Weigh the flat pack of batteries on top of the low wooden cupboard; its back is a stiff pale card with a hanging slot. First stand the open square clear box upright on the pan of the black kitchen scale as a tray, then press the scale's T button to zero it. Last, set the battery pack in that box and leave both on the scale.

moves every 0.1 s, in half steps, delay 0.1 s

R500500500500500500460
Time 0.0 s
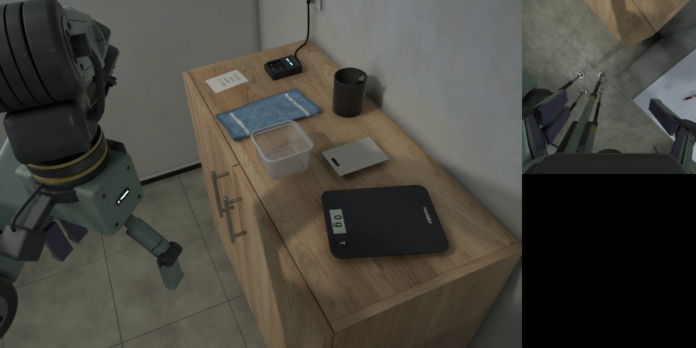C545 R456599319500600500592500462120e428582393

R506506515500504500460e489504508
R518514540502508502460e473508518
R531524566502512502460e456512529
R542530587503516504460e446514533
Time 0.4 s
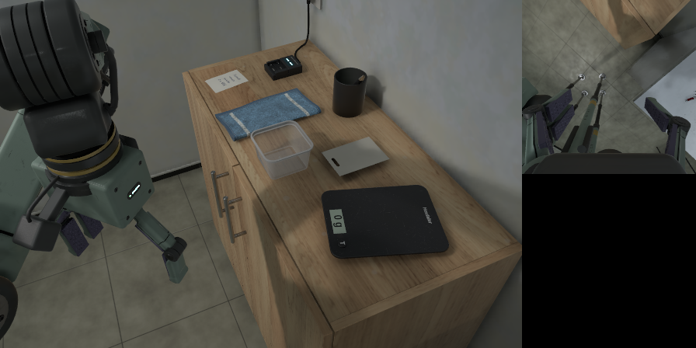C545 R458600324499600501591501458106e425582394

R548534598503520504460e446516531
R551536603505522503460e451516526
R548534600504522501460e461514520
R548534600506520501460e468514517
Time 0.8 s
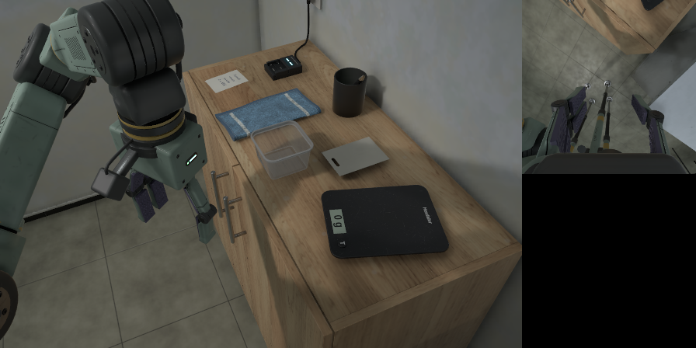C545 R467607344497600503584504446070e415586401

R549536604507520503463e476518516
R549536604505520503500e486518512
R548536602505522503500e489514510
R550536599506522501500e486498502
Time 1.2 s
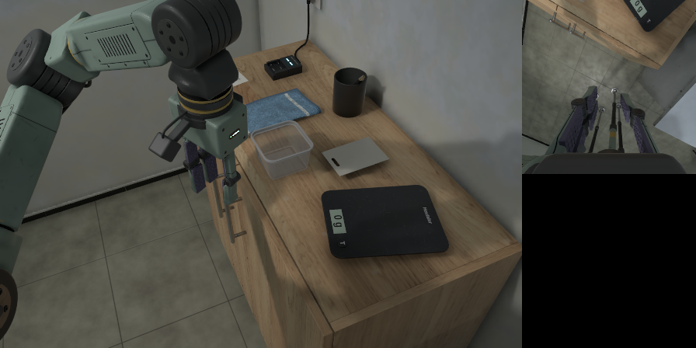C545 R477615364495600505575508435034e410590404

R550536601506522501500e494504503
R550534601504520501500e500498500
R550536601505520503500e508496497
R550534601506520501500
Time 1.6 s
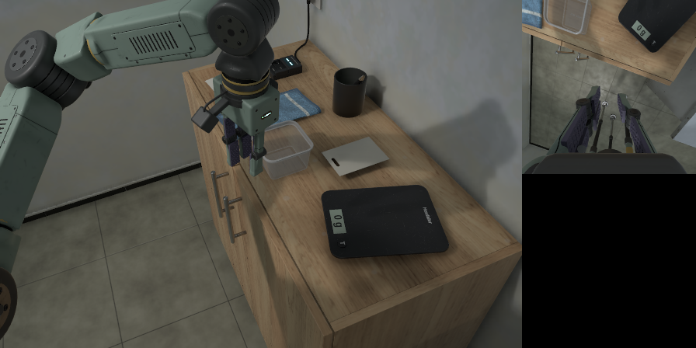C545 R487622385493599509565511425028e409591405

R550536601506522501500
R550540599506522501500
R547544596507522503500
R545550592506522501500
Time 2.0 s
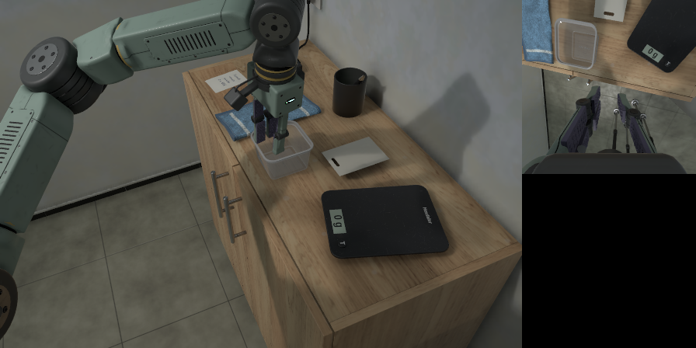C545 R497630406493599513552515416028e414594405

R539556583504520501500
R531562570504518501500
R520558550504514501500
R510550527504510499500
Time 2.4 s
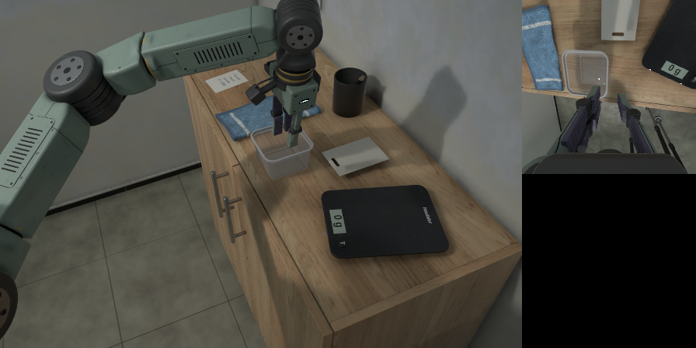C545 R504642422492598516540518410028e420600406

R504532512504506499500
hold
hold
hold
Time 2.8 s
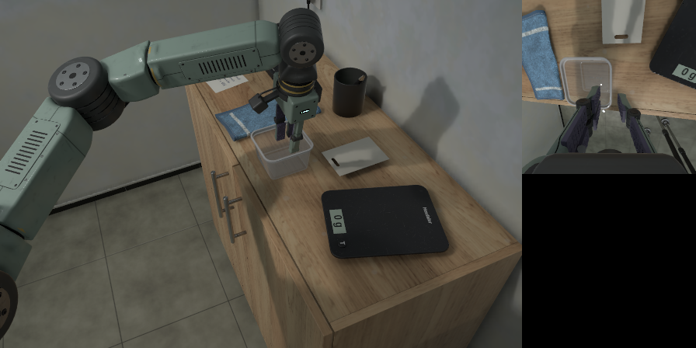C545 R504647425493598518537519409028e420604407

hold
R500506500
R501530506
R502554510
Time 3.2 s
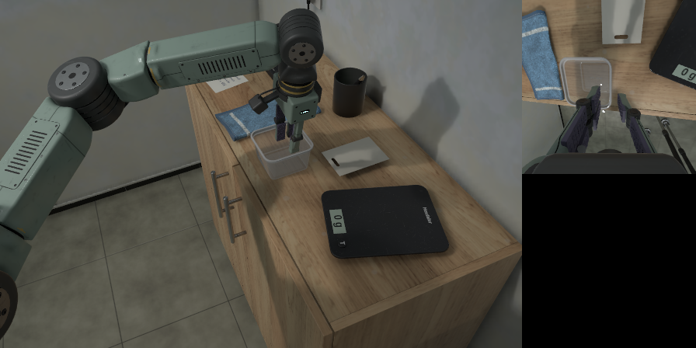C545 R504648425493598518537519409028e420604407

R502560512
R501550508
R501532506
R499524504500498500500
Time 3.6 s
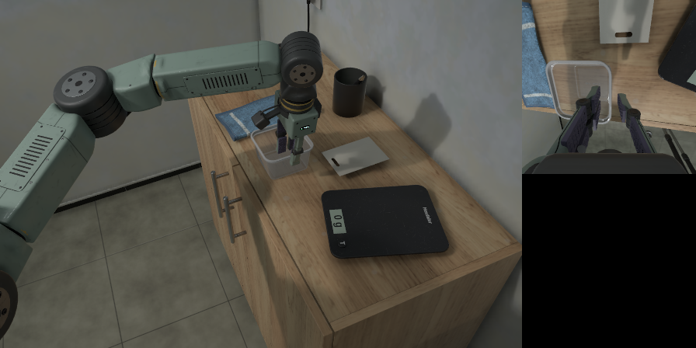C545 R505659427493598518537519409028e420609408

hold
R500506500
hold
hold
R500500500500500500472
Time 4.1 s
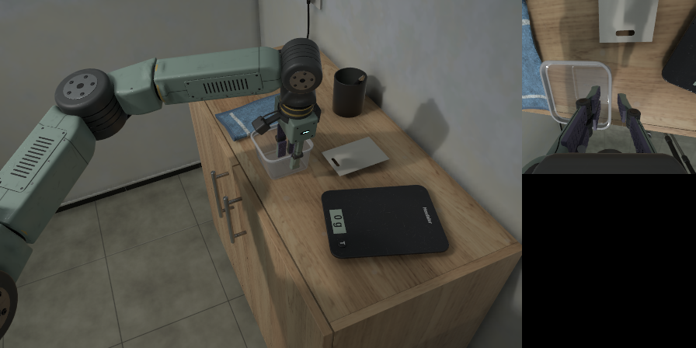C545 R504661427493598518538519409028e419610409

hold
hold
hold
hold
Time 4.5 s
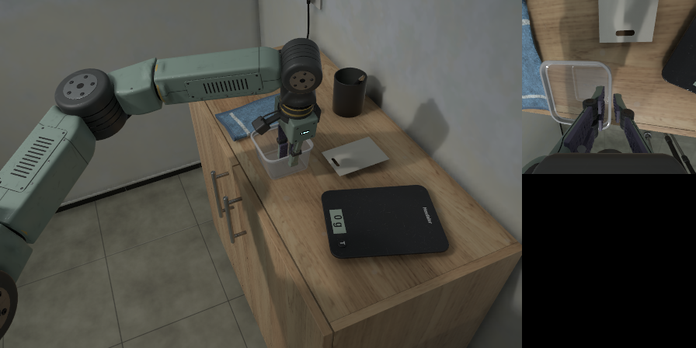C545 R504661427493598518538519409010e419610409

hold
hold
hold
R500496500
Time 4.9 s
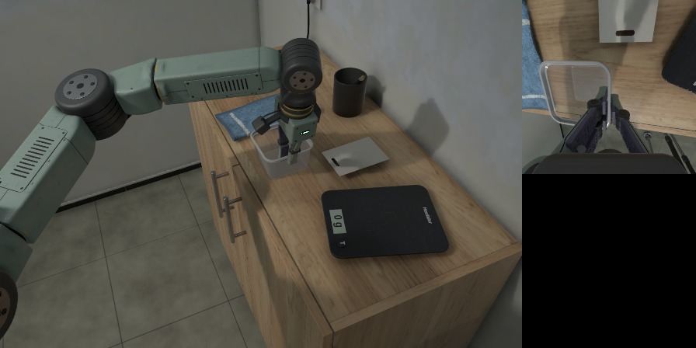C545 R504661427493598518538519409004e419610409

R502476500500504500500
R507454495500506500500
R525436476500510500500
R544432455500514500500
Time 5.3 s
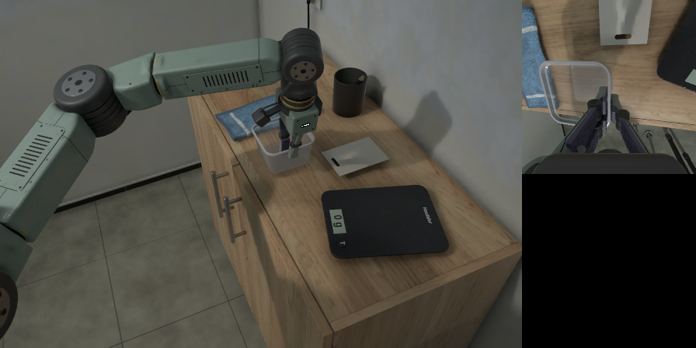C545 R506653426493598518534519408004e421607407

R564450433500514500500
R575476422500514500500
R582496416500516500500
R582500416500516500500
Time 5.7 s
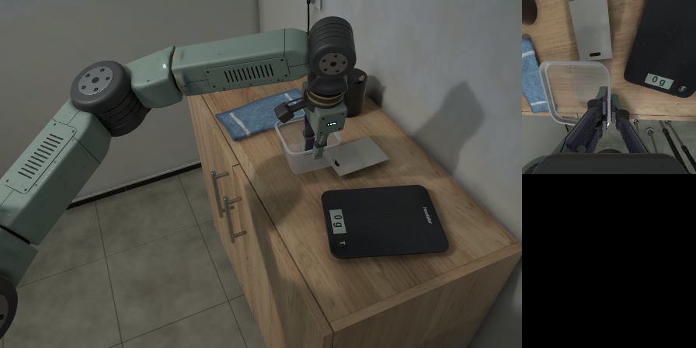C545 R518647413495598518526519405004e431603402

R584500414500516500500
R580500417502514498500
R582500416502514498500
R580502419500514498500
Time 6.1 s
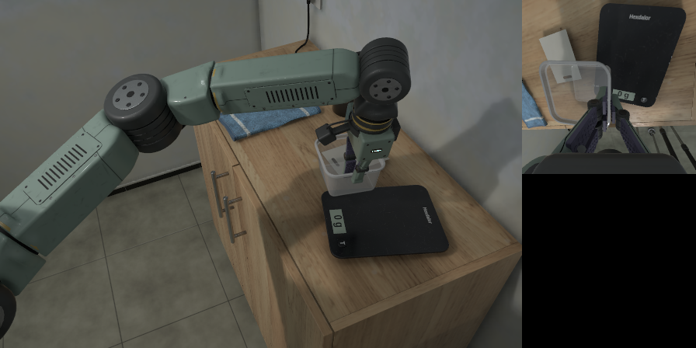C545 R535647396497598519515519403004e447603391

R573508426500514500500
R561516436500512500500
R542524457502510498500
R525528476500508498500
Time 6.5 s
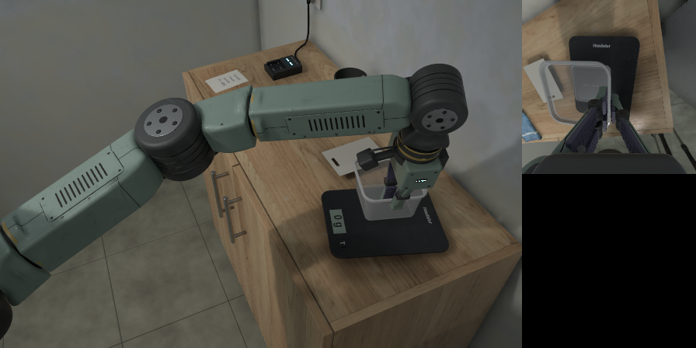C545 R550650380498598519506519402004e462606375

R511520490
R504508497
hold
hold
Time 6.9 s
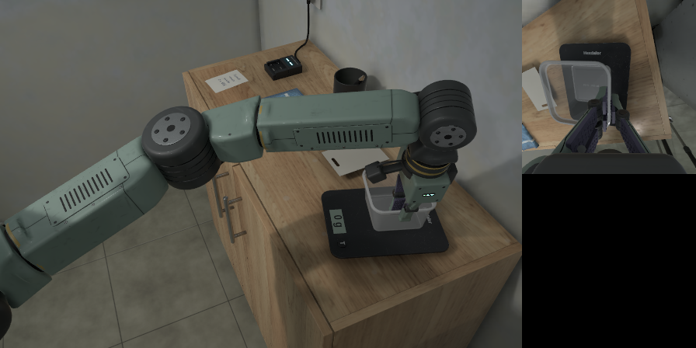C545 R552652379499598519504519402004e463607374

hold
R498512500
R496524501
R494526503
R496520501
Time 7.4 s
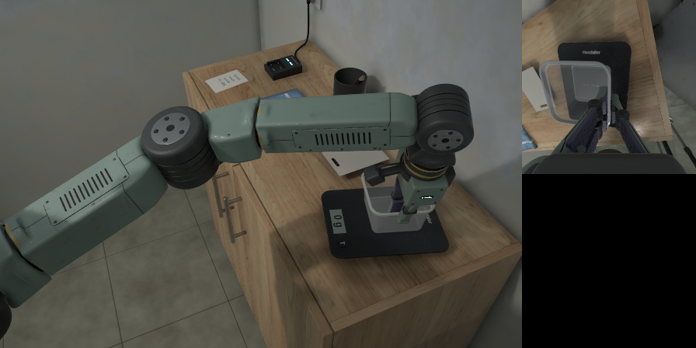C545 R551654379499598519504519402004e463608375

hold
hold
R500502500
hold
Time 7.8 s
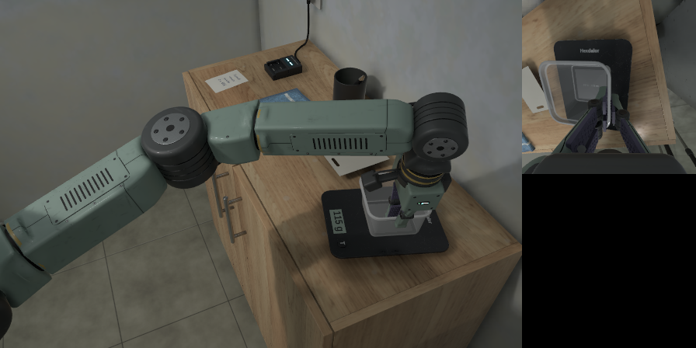C545 R551657379499598519504519402004e462609377

hold
hold
R500502500500500500522
hold
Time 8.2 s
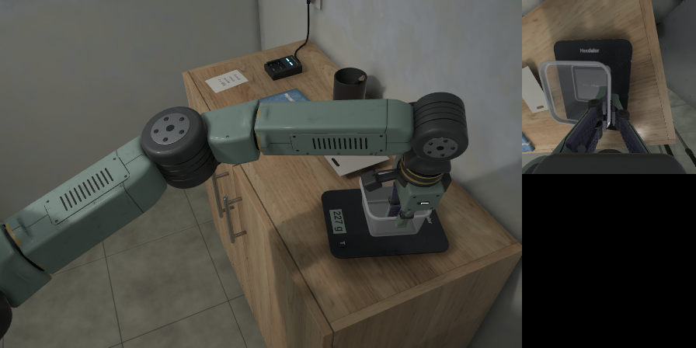C545 R551657379499598519504519402004e462609377

hold
hold
hold
hold
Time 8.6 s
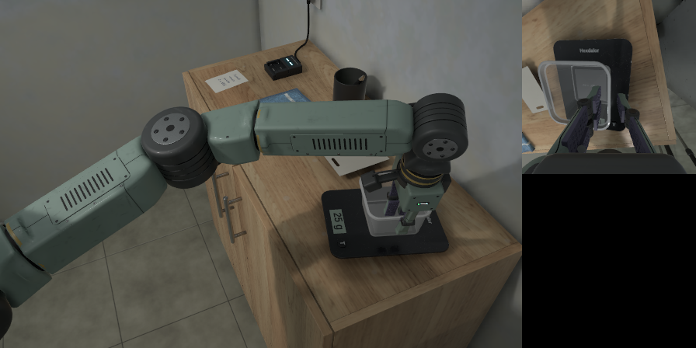C545 R551657379499598519504519402028e462609377

R500490498
R501472496
R489458494
R467452493
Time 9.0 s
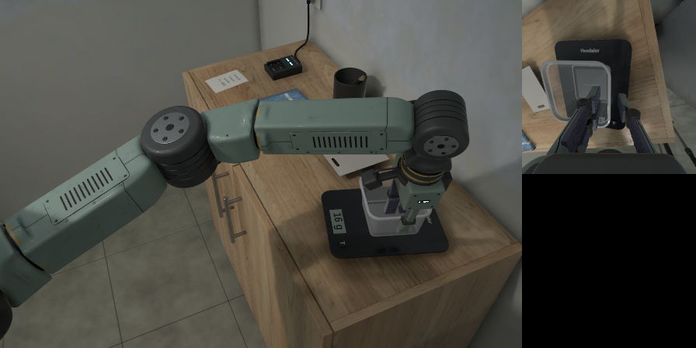C545 R551655379499598519504519402028e462608376

R437460500
R418480507e434490571
R407504514
R409528516
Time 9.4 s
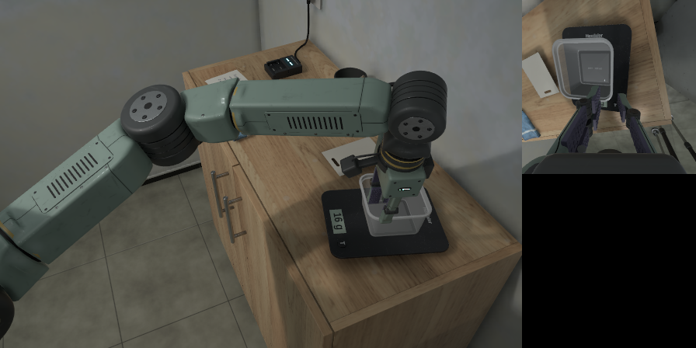C545 R538647379500598520504520402028e449604389

R427544515
R455558513
R481558511
R495548509
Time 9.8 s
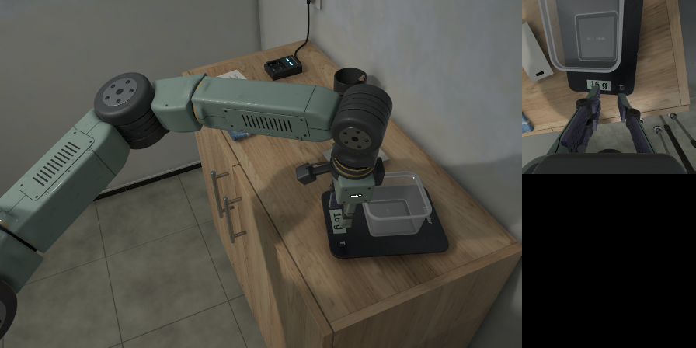C545 R525657382500598519504519402028e440608398

R499532506
R500514502
hold
hold
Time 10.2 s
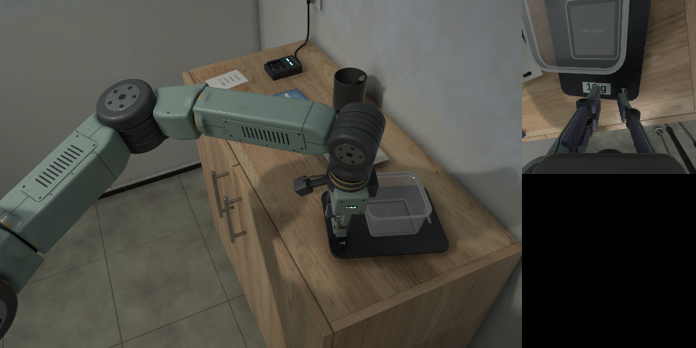C545 R525662383499598519504519402028e440610398

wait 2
R504518499
R506532499
R504536499
R502526500
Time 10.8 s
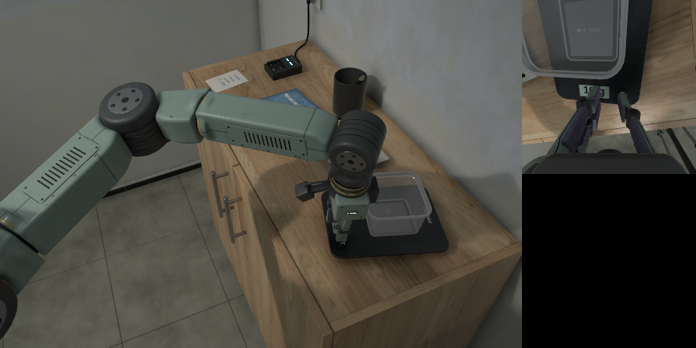C545 R526666383499598519504519402028e440612398

R500518500
R500514500
hold
R500510502
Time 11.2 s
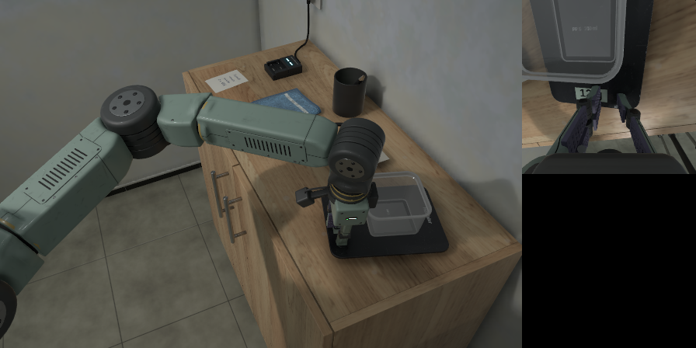C545 R526668382499598519504519402028e440613399

R501496504
R501480504
R500460502
R500450500
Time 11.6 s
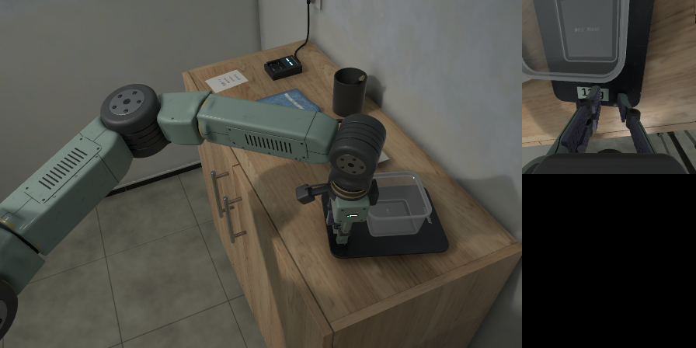C545 R526666383499598519504519402028e440613399

R500466498
R500488500
hold
hold
R497498523499496494540
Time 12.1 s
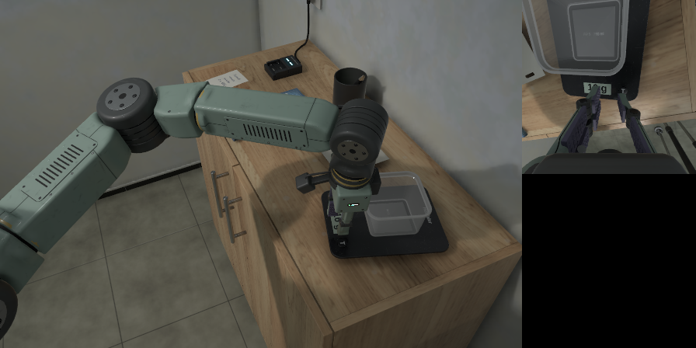C545 R526660383499598519504519402028e440609398

R496498549498492486540
R494498578495486479540
R496498590494484475540
R495498600496482472540
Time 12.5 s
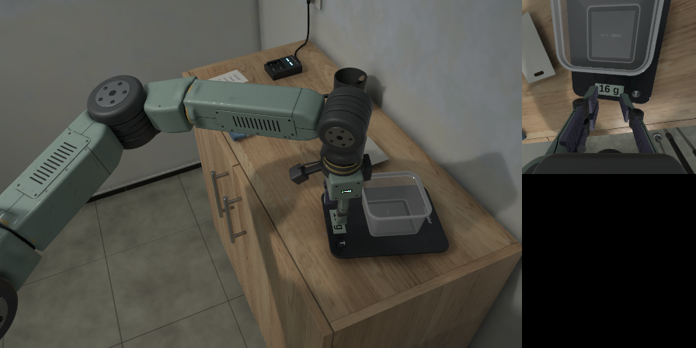C545 R525660391506598518511517402039e434610402

R494498602495482470540
R494496602495482470540e432530531
R492496603493482471540e442534527
R493498588494484477500
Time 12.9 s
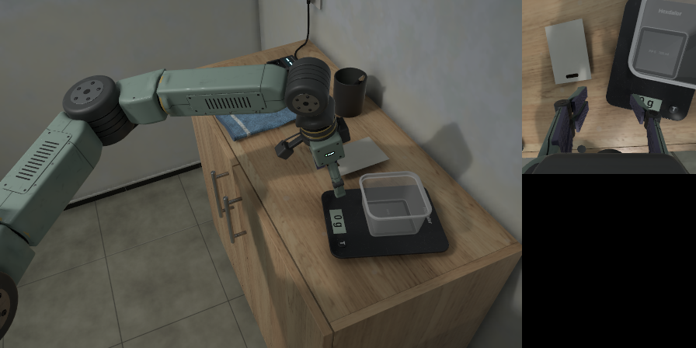C545 R524659412524596516526509404074e420615409

R495498574497486480500
R497498559499488482500
R497498543498492486500
R497498523
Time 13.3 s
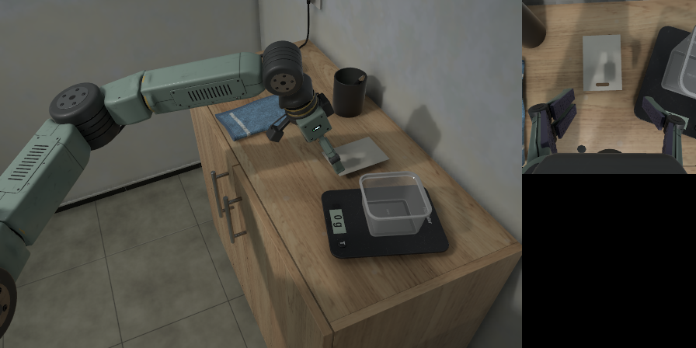C545 R523659428537592516536501407105e412619412

R499500506500498498500
hold
R500500500
hold
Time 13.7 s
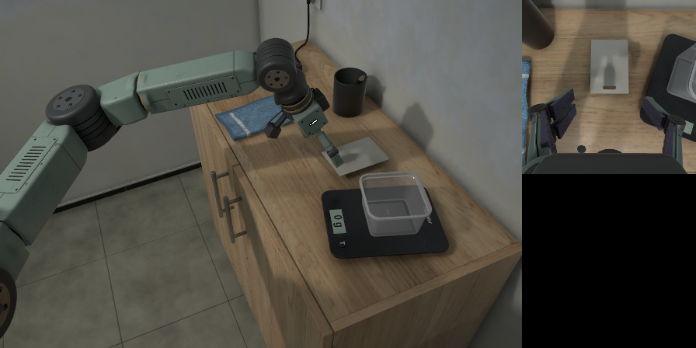C545 R523659431539591516538500408105e410620413

hold
hold
R513530506
R526558510
R528566512
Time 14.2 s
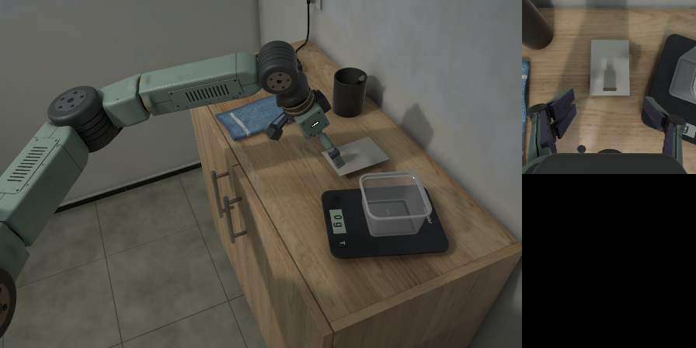C545 R524662432539591516538500408105e411621413

R522548509
R515532506
R511524504
R507514503
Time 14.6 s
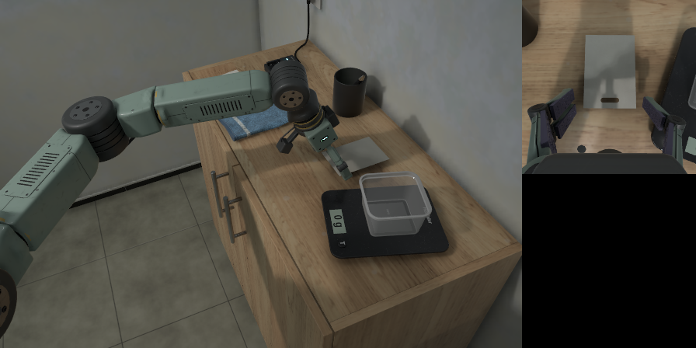C545 R529672433539591516538500408105e415626412

hold
hold
hold
R498500500500500500476
hold
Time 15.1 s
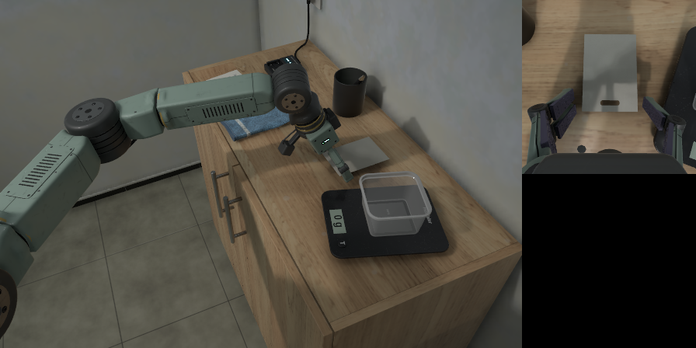C545 R529673434539591516538500408105e416627411

R500500500
hold
hold
hold
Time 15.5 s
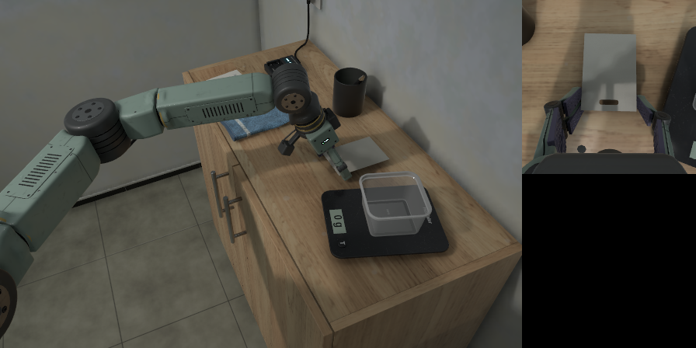C545 R529673434539591516538500408085e416627411

R500496500
R500478500
R500454498500498500500
R501432494496488503500
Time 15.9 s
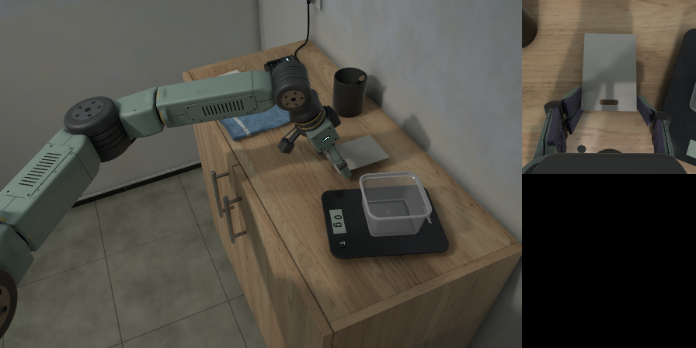C545 R529670434539591516538500408085e416626411

R505418491491478505500
R506414487487470508500
R506414485485464508500
R506418477485464510500
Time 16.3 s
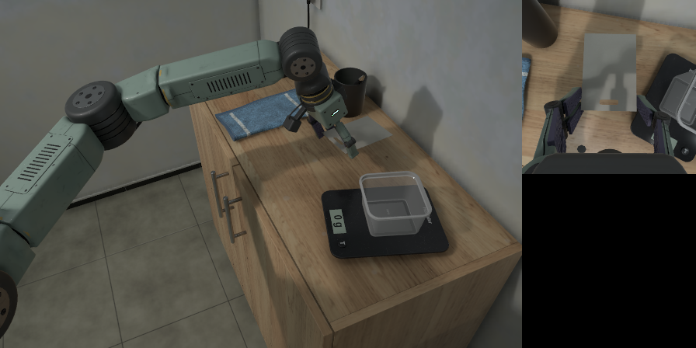C545 R530654432532593515553496416085e421617409

R510422470485464510500
R517434455487466510500
R524446444487466508500
R528462431485464508500
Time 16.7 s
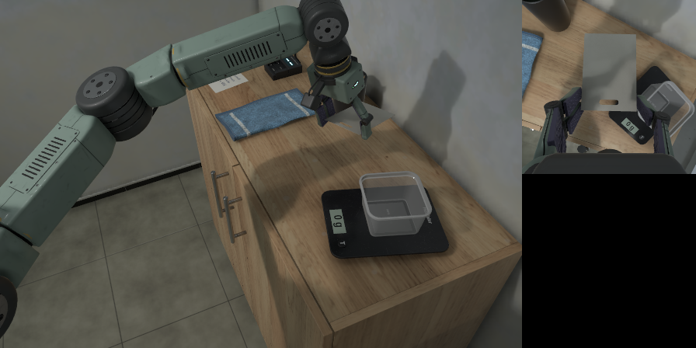C545 R532639424522597512573492432085e432606402

R529474427485464508500
R530488422485464510500
R532494420485466510500
R532498420485466508500
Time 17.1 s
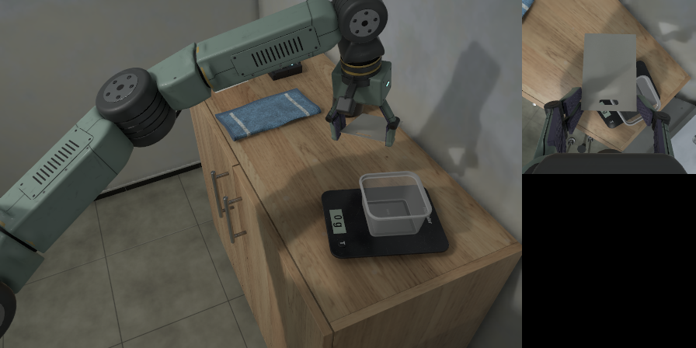C545 R538634409512599506589492455085e444602393

R532500420485466508500
R532500420485464508500
R530500422487466508500
R530500422487466508500
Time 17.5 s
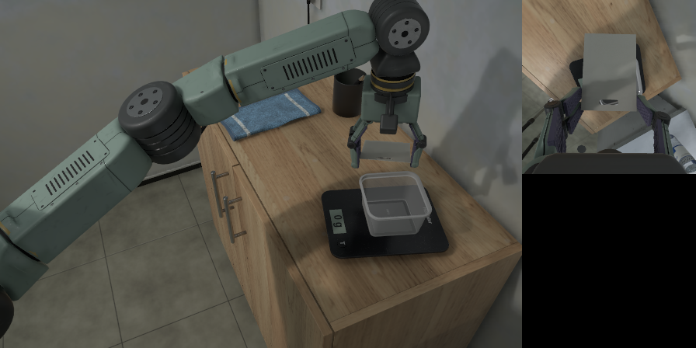C545 R545634392506600497598494480085e455601382

R529500427487468508500
R525500439489474508500
R518500457493480505500
R510498474494488503500
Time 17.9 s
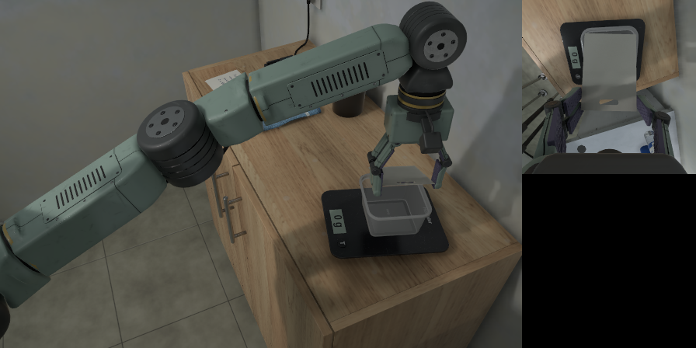C545 R550634379501599489600499501085e464601370

hold
R500500500
hold
hold
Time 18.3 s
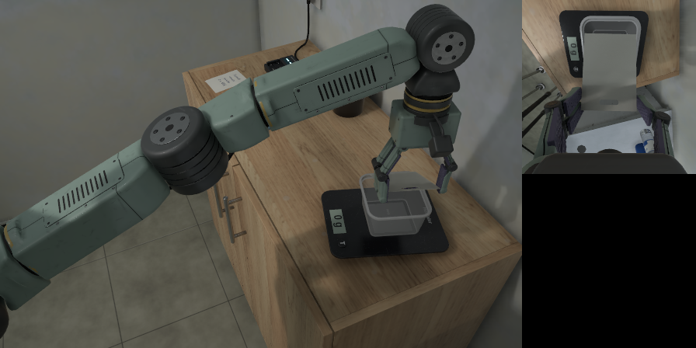C545 R551634376501599488600500504085e467601366

hold
R499522504494500501500
R499546508488500500500
R500560512486500500500
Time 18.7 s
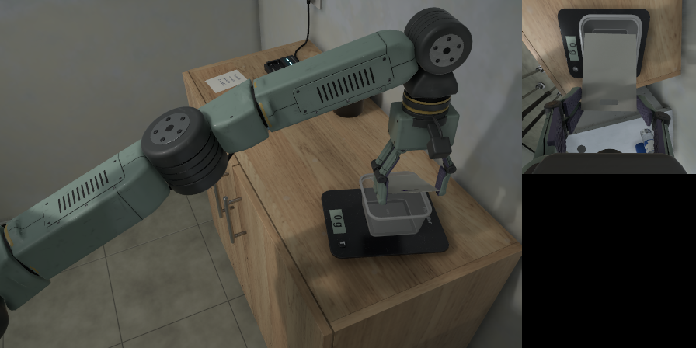C545 R551637377500599485600500504085e466602367

R500558510488500498500
R501546504
R500538502
R500526500
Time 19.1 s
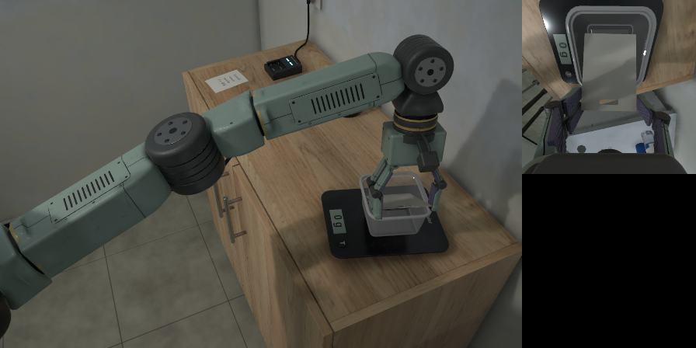C545 R551648378502597478600499504085e464610374

R498520500
R500508500500500500500
hold
hold
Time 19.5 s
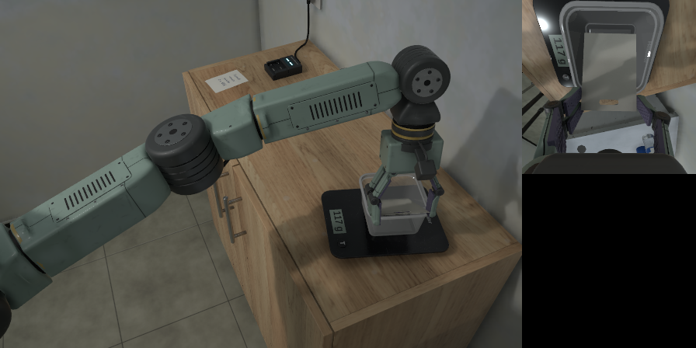C545 R551652378501598478600500504085e463612376

hold
R500502500498500500535
hold
R500500500
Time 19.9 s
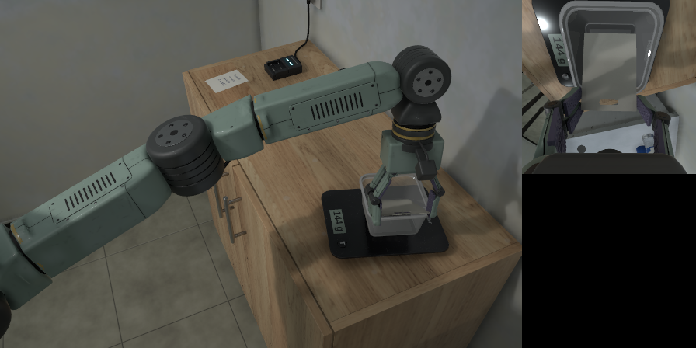C545 R551652378501597477600500504087e464612375

hold
hold
hold
hold
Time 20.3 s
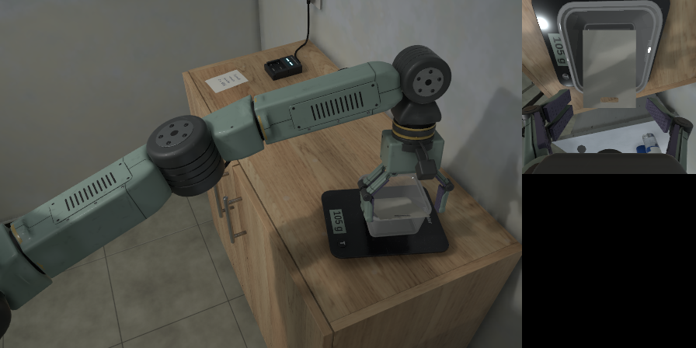C545 R551652378501597477600500504117e464612375

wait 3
R500496500
R500480500
R498460498502500500500
R487438496506500499500
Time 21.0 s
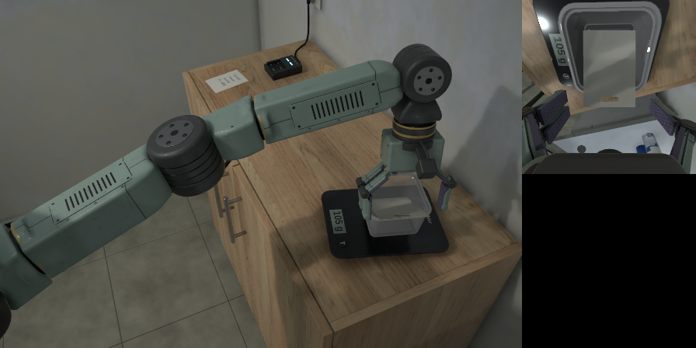C545 R551650378501597477600500504120e464611375

R474422490510500500500
R457420482520500501500e463462534
R444428476527500502500
R446444478527500502500
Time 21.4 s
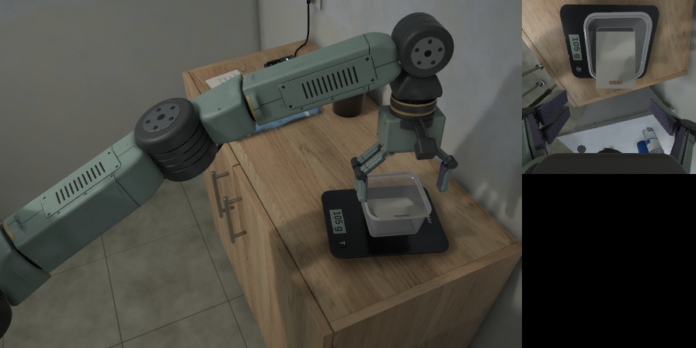C545 R546636376501599485600500504120e460604377

R457458484521500503500
R476478490
R490492498
hold
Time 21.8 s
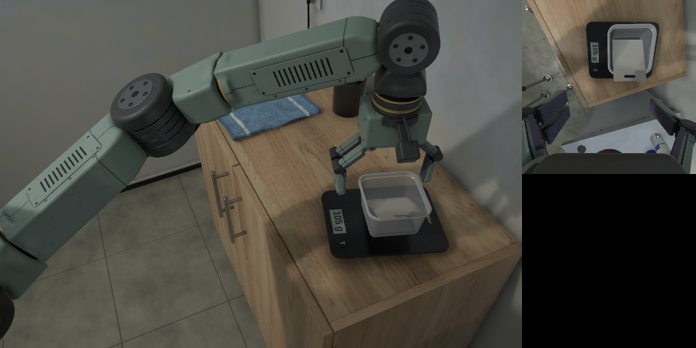C545 R537627373500600500600500504120e453598383

R502500500500500500500
hold
hold
R500502500
